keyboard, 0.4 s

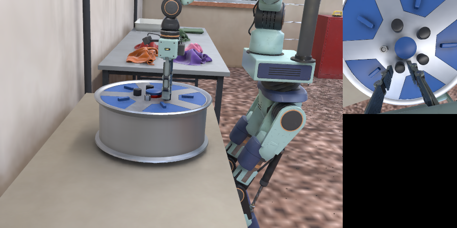R 3 357 1268, 0 100 0, 12 0 99, 44. Base. Camera 567, 2 33 94, 100 -5 0

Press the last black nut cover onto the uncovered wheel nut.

> a1 r21 w2 x1
